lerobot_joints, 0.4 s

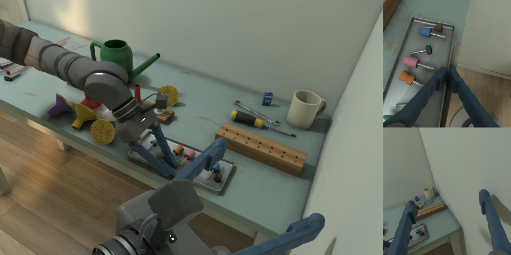R joints 15 76 -27 137 6 -38 -91, 555 -266 1096, 94 34 -11, 33 -94 -4, 124. L joints 42 35 -63 109 -159 69 1, 552 32 822, 45 -46 -76, -71 -70 0, 2. Camera 380 -441 1359, 33 71 -63, 93 -37 7
{"right_j1.pos": 14.6, "right_j2.pos": 75.9, "right_j3.pos": -27.4, "right_j4.pos": 137.0, "right_j5.pos": 5.7, "right_j6.pos": -38.3, "right_j7.pos": -90.8, "right_grip.pos": 100, "left_j1.pos": 42.1, "left_j2.pos": 35.0, "left_j3.pos": -63.2, "left_j4.pos": 108.9, "left_j5.pos": -158.7, "left_j6.pos": 69.1, "left_j7.pos": 0.6, "left_grip.pos": 1}

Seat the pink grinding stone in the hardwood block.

{"right_j1.pos": 14.6, "right_j2.pos": 75.9, "right_j3.pos": -27.4, "right_j4.pos": 137.0, "right_j5.pos": 5.8, "right_j6.pos": -38.4, "right_j7.pos": -90.8, "right_grip.pos": 100, "left_j1.pos": 41.3, "left_j2.pos": 36.7, "left_j3.pos": -63.0, "left_j4.pos": 111.0, "left_j5.pos": -158.8, "left_j6.pos": 69.2, "left_j7.pos": 1.0, "left_grip.pos": 0}
